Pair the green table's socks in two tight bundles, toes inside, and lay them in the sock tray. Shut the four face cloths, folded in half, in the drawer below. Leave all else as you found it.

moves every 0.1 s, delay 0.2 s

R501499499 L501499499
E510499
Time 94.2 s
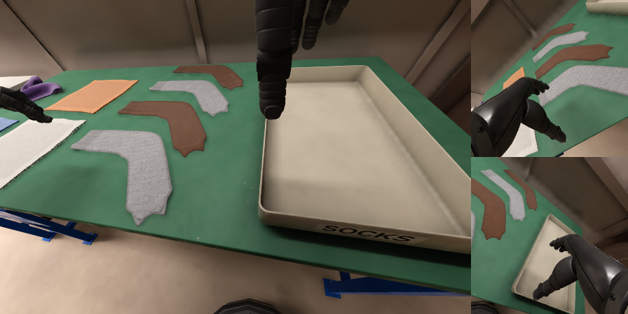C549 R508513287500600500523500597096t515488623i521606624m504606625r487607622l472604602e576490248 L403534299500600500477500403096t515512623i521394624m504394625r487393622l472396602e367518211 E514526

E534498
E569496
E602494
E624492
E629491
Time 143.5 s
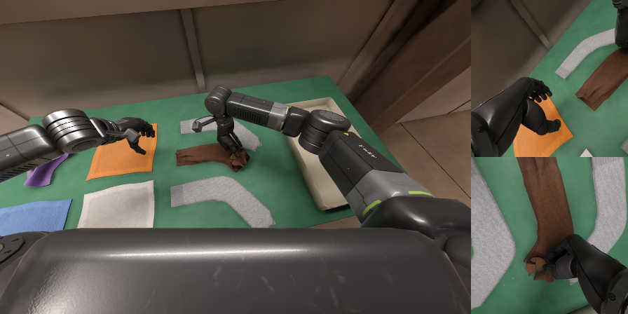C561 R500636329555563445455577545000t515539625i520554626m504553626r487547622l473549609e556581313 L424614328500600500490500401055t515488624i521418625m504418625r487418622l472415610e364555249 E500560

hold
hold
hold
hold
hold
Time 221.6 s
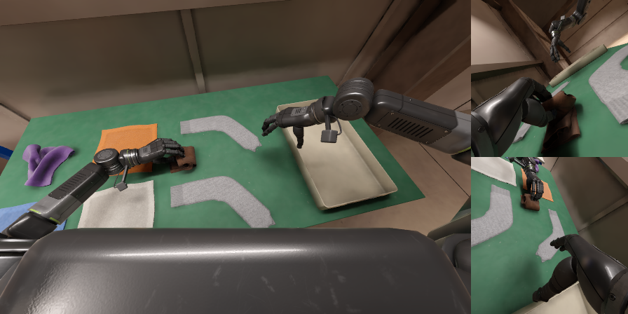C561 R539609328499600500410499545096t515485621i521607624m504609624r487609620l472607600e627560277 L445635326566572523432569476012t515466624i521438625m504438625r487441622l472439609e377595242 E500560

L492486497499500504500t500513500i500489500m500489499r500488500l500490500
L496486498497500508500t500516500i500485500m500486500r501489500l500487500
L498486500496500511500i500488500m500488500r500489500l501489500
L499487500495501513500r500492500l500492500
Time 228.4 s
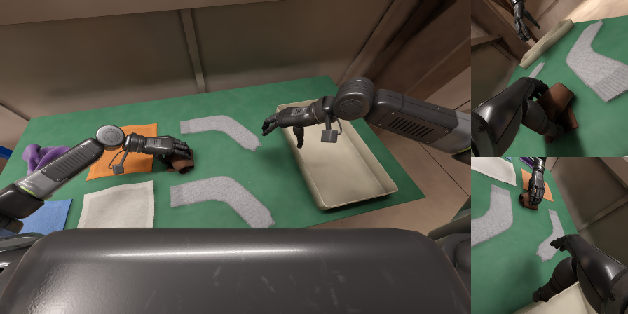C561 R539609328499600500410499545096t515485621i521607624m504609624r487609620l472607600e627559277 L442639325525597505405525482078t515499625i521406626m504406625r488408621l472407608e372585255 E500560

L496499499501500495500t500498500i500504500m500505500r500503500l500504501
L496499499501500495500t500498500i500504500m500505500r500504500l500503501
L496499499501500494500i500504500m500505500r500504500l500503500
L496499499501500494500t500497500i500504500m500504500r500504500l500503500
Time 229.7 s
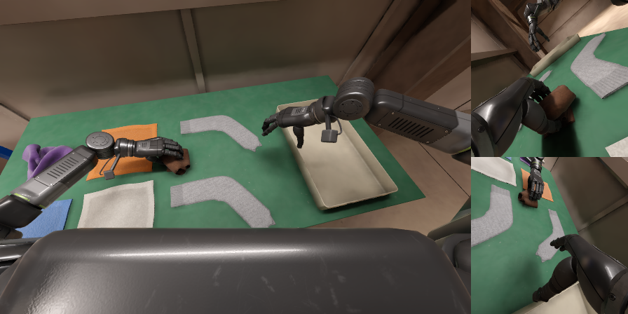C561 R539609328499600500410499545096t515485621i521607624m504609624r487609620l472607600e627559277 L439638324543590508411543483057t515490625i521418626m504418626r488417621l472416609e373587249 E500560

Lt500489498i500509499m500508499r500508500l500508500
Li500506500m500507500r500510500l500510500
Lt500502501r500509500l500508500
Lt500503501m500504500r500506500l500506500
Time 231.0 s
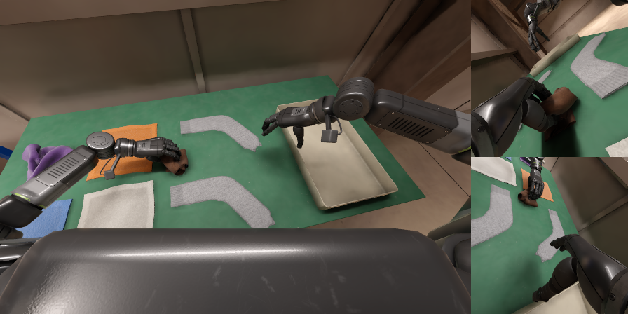C561 R539609328499600500410499545096t515485621i521607624m504609624r487609620l472607600e627559277 L439639324542591508411542483027t515476624i521433625m504434625r488438622l472437609e373587250 E500560

L497499499499500506500t500502500i500497500m500497500r500493499l501494499
L497499499499500504500t500501500i500498500m500498500r500494500l500496499
L497499500499500505500t500504500i500497500m500496500r500493500l500495500
L497498500499500504500i500495500m500495500r500494500l500493500
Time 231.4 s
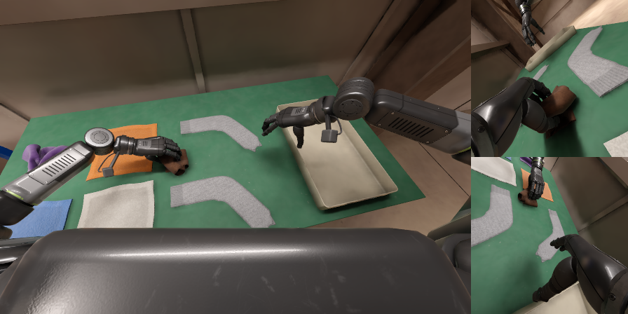C561 R539609328499600500410499545096t515485621i521607624m504609624r487609620l472607600e627559277 L437638324531595506407532482041t515481624i521425626m504425625r488428622l473424610e371583251 E500560

L497498499499500505500t500504500l500496500
L497498499499500504500m500497500r500497500l500496500
L497499499499500504500t500505500i500496500m500496500r500496500l500497500
L496498499499500504500m500496500l500494500
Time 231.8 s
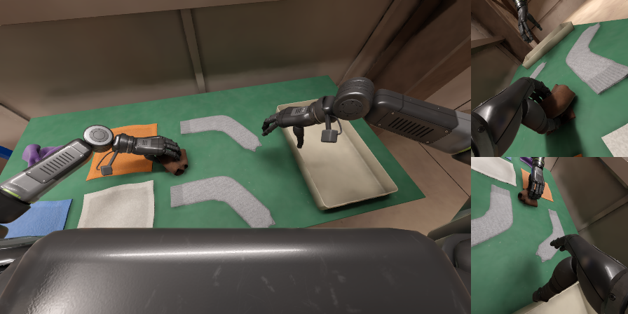C561 R539609328499600500410499545096t515485621i521607624m504609624r487609620l472607600e627559277 L436638323525597505405526482049t515485624i521421626m504421626r487420622l473417609e370581251 E500560

L496498499500500505500t500505500i500496500m500497500r500496500l500498500
L497497500500500505500t500509500i500492500m500492500r500492500l500495499
L498498500t500513500i500488500m500488500r500487500l500491497
Lt500516500i500484500m500484500r500487500l500488495
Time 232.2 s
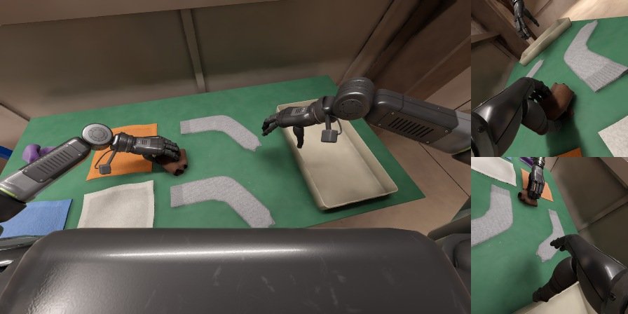C561 R539609328499600500410499545096t515485621i521607624m504609624r487609620l472607600e627559277 L434637323520598504404520481058t515490624i521416626m504416626r487416622l472412609e369579252 E500560

Lt500513499i500491500m500487499r500488500
Li500494499l500494497
hold
hold
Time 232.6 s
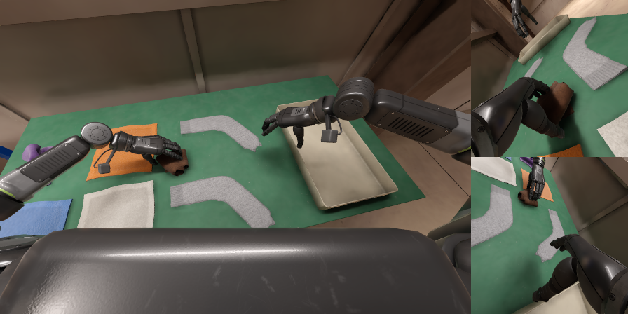C561 R539609328499600500410499545096t515485621i521607624m504609624r487609620l472607600e627559277 L433637323517598504403517481093t514507624i521399626m504399626r487400622l472402605e369579252 E500560

hold
L500497499499500501500t501503500i500496499m500497501r500496500l500497498
L500494499499500502500
L500489500499500504500
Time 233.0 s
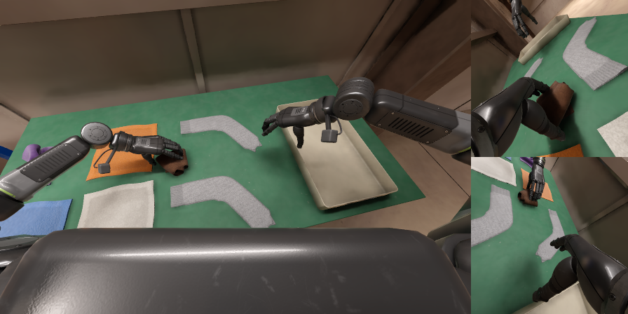C561 R539609328499600500410499545096t515485621i521607624m504609624r487609620l472607600e627559277 L433637323517598504403517481096t514510624i521398625m504396625r487397622l472398604e369579252 E500560

L500486500499500505500
L500484500499500505500
L499485500499500505500
L499485500499500505500
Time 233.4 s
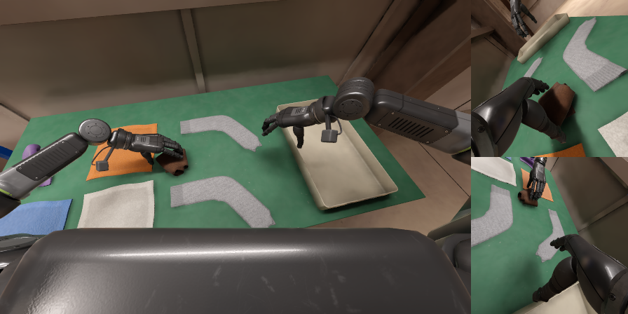C561 R539609328499600500410499545096t515485621i521607624m504609624r487609620l472607600e627559277 L433634323513599503403513481096t516512623i521394624m504393626r487393622l473398604e369577253 E500560

L500485500499500505500
L500485500499500505500
L500485500498500505500
L499487500499500505500
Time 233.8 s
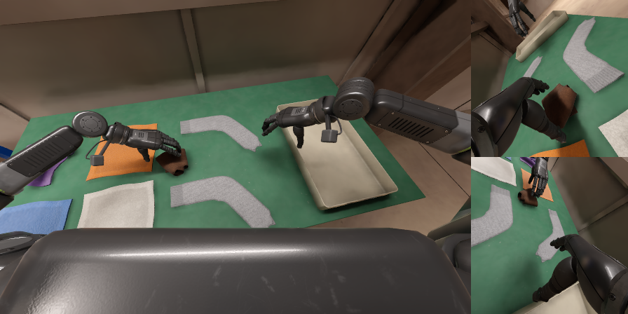C561 R539609328499600500410499545096t515485621i521607624m504609624r487609620l472607600e627559277 L432629323506600501402506481096t516512623i521394624m504393626r487393622l473398604e368575254 E500560

L500490500499500503500
L500494499
hold
hold
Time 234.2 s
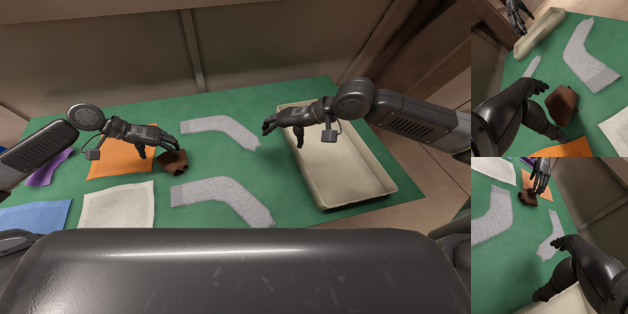C561 R539609328499600500410499545096t515485621i521607624m504609624r487609620l472607600e627559277 L432624323500600500402500481096t515512623i521394624m504393626r487393622l473398604e368573256 E500560

hold
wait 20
L501500501
L501500503501499498500
L501501505501497496500
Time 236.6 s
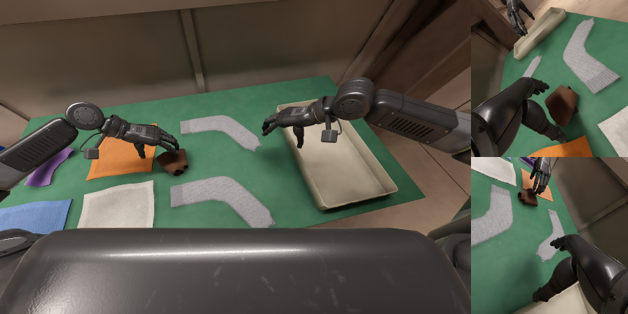C561 R539609328499600500410499545096t515485621i521607624m504609624r487609620l472607600e627559277 L432623323500600499402500481096t515512623i521394624m504393626r487393622l473398604e368573256 E500560

L501502506502496495500
L502503505502496494500
L502504504502497494500
L501504504502496494500
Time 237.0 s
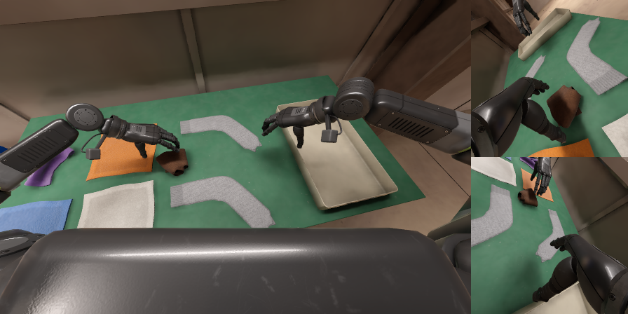C561 R539609328499600500410499545096t515485621i521607624m504609624r487609620l472607600e627559277 L432624325505600501403505478096t515512623i521394624m504393626r487393622l473398604e368574255 E500560

L501505504502496494500
L501505502501497495500
L502506501501498496500
L502507501
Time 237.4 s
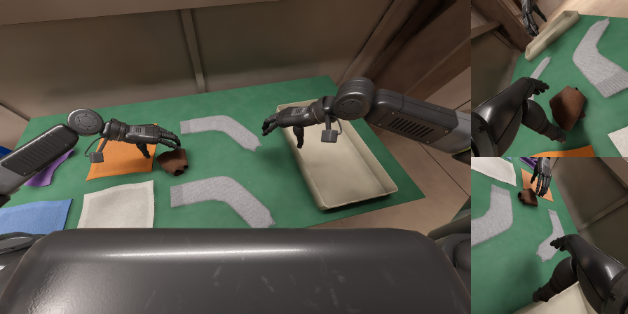C561 R539609328499600500410499545096t515485621i521607624m504609624r487609620l472607600e627559277 L433626326513599504405514473096t515512623i521394624m504393626r487393622l473398604e368574253 E500560

L502509501
L502511501e501502502
L503510501e502504502
L504509501e502504502
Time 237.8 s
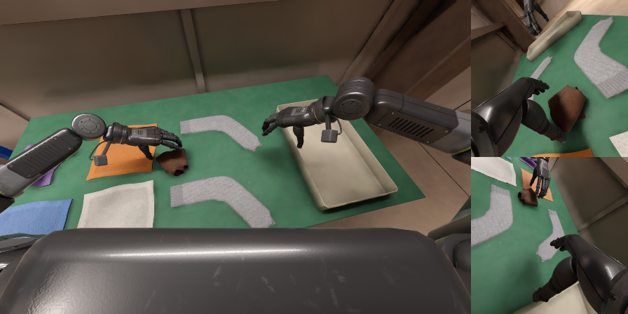C561 R539609328499600500410499545096t515485621i521607624m504609624r487609620l472607600e627559277 L434629327516599505405516472096t515512623i521394624m504393626r487393622l473398604e368576253 E500560

L506508500
L507508500
L507507501t500499500i500501500m500501499r500501500l499498499
L507507501
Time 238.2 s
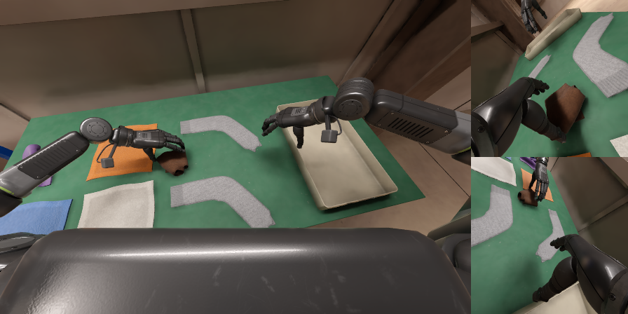C561 R539609328499600500410499545096t515485621i521607624m504609624r487609620l472607600e627560277 L435633327516599505405516472096t515512623i521394624m504393626r487393622l473398604e369577254 E500560

L507506501l499498499
L507506501499500503500t500501500
L507506501499500505500
L506505501498500507500
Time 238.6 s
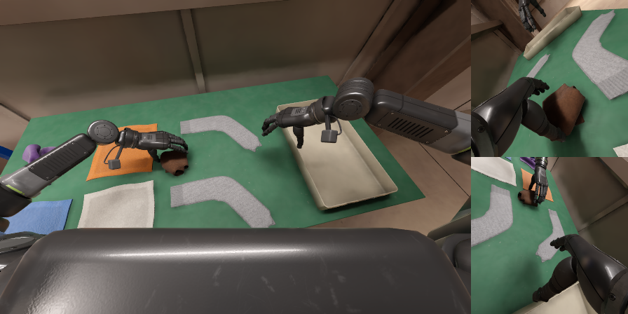C561 R539609328499600500410499545096t515485621i521607624m504609624r487609620l472607600e627560277 L438636327515599505405516472096t515511623i521395624m504394625r487394622l472396603e370580255 E500560

L505505501498500507500
L505504501498500507500
L506505500498500507500
L505504500498500507500
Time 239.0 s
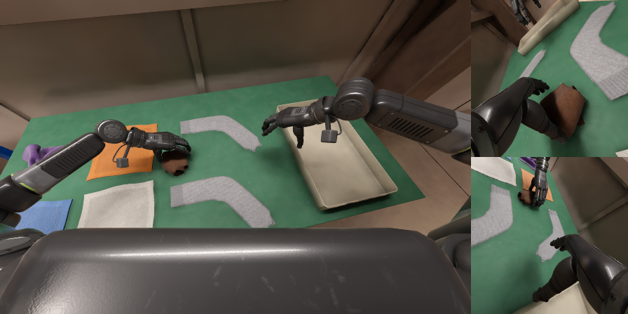C561 R539609328499600500410499545096t515485621i521607624m504609624r487609620l472607600e627560277 L440639328507600502404507472096t515512623i521395624m504394625r487394622l472396603e372582258 E500560

L505504501498500507500
L503503501498500506500
L503502500499500505500
hold
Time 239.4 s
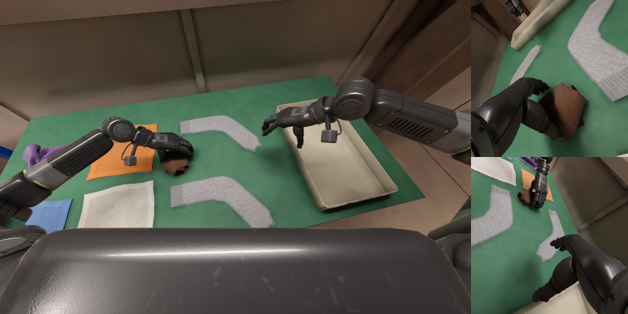C561 R539609328499600500410499545096t515485621i521607624m504609624r487609620l472607600e627560277 L441641328498600499404498472096t515512623i521395624m504394625r487394622l472396603e374584261 E500560

hold
hold
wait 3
L499500499499499500500i500504501m500501500r500505500l500503502
L498500498499499501500t500494502i500508502m500503501r500509500l500506503
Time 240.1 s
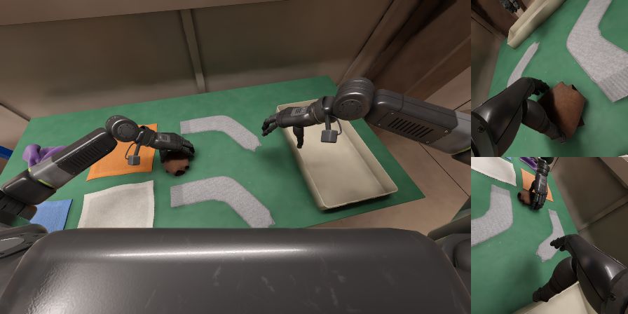C561 R539609328499600500410499545096t515485621i521607624m504609624r487609620l472607600e627560277 L441641328495600499404494472096t515512623i521395624m504394625r487394622l472396603e375585263 E500560

L498500498t500498501i500504501m500503501r500501500l500501501
L499500498t500496501i500504500m500506500r500502500l500502501
L500500498499500501500t500495501r500502500
Lt500494501i500503500m500505500r500504500
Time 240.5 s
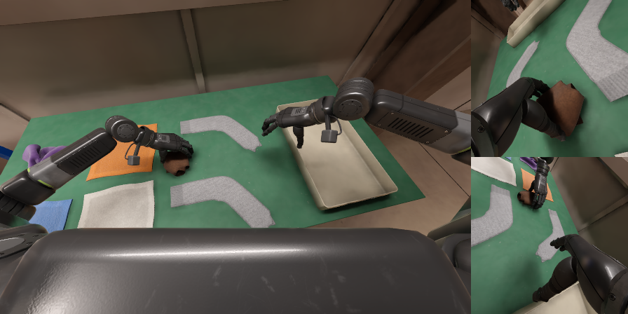C561 R539609328499600500410499545096t515485621i521607624m504609624r487609620l472607600e627560277 L441641327494600498405493471095t515510624i521401626m504397626r487399622l472400604e375585262 E500560

Lt500496500m500504500r500504500l501501501
L500499499500500501500i500504500m500505500r500504500
L500499498i500503500m500504500r500504500l500503501
L500500498500500501500t500498500i500504500m500505500r500504500l500505502
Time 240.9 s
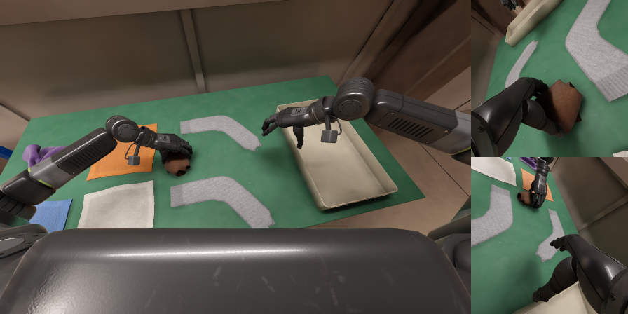C561 R539609328499600500410499545096t515485621i521607624m504609624r487609620l472607600e627560277 L441641327493600497405492471084t515504625i521404625m504404625r487404622l472401605e375585263 E500560

L501500498500500501500t500496500m500503500
Lt500495500i500504500m500504500r500504500l500502501
L501499499500500501500t500496500
L500499499500500501500t500496500i500504500m500504500r500504500l499501500
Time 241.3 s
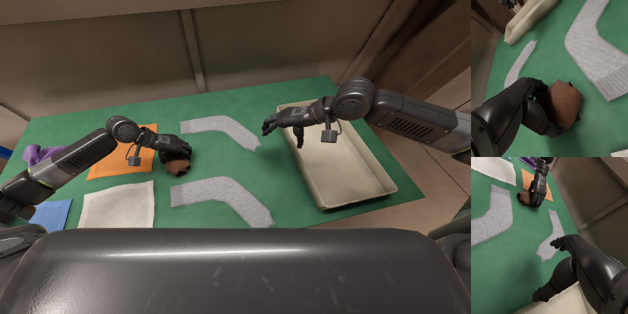C561 R539609328499600500410499545096t515485621i521607624m504609624r487609620l472607600e627560277 L441642326491600497405491471077t515501625i521409625m504409625r487408622l473410609e375585263 E500560

L500499498499500502500t500496500
Lt500496500i500504500m500504500r500504500l500503500
L500500498t500496500
L500500499500500501500t500496500i500505500m500504500r500504500l500503500
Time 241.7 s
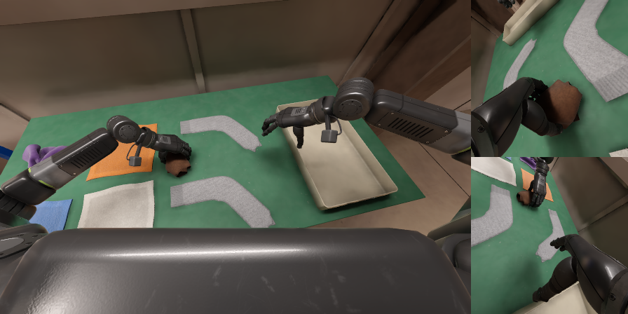C561 R539609328499600500410499545096t515485621i521607624m504609624r488609620l472607600e627560277 L441642326490599496405489471068t515496625i521413625m504413625r488412622l472411609e375585263 E500560

L500500498500500502500t500496500
Lt500495500i500505500m500505500r500504500l500504500
L501499498499500502500
L501500499499500502500t500495500i500504500m500505500r500505500l500504500
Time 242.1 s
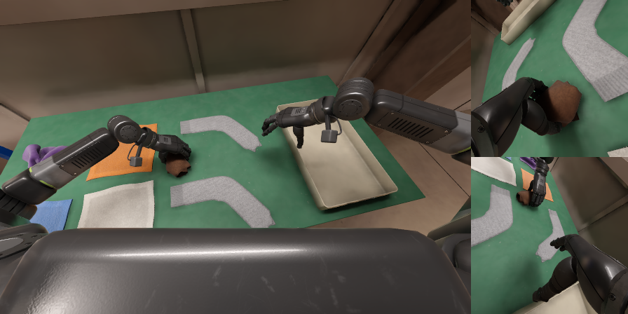C561 R539609328499600500410499545096t515485621i521607624m504609624r487609620l472607600e627560277 L441642325488599496405487471060t515492624i521417625m504417625r488417622l472415609e375585263 E500560

L501500499499500502500t500495500m500503500r500503500
L500500498500500502500
Lt500497500i500502500r500502500l500502500
L500500499500500501500t501485498i500509499m500505499r500506500l500506500
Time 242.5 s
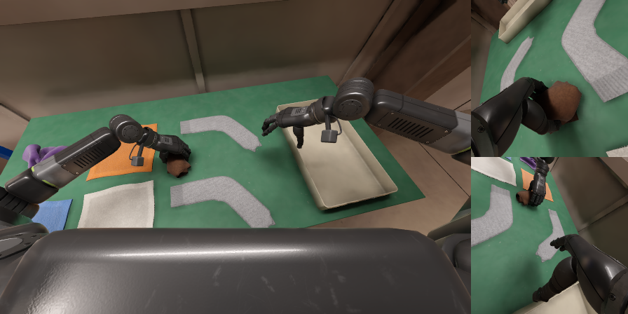C561 R539609328499600500410499545096t515485621i521607624m504609624r487609620l472607600e627560277 L441642325485599495406485471051t515488624i521421625m504422625r488421622l472420609e375585264 E500560

Lt502474495i500514498m500508498
Lt501479496m500507499r500506500l500506500
Lt500491498m500506500r500507500l500506500
Lt500500501i500505500r500507500l500506500
